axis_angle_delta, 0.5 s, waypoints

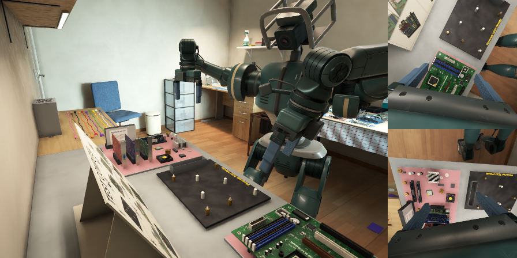R 300 -334 272, 0 0 -100, 0 100 0, 110. L 529 157 229, 0 -30 -95, -100 3 -1, 110. Base. Camera 1000 319 443, -71 -63 -31, -66 75 1

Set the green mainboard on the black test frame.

right position: 0.0 0.0 0.0
left position: 0.1 9.2 0.2; rotation: 0.85 -0.07 -0.52 20.9
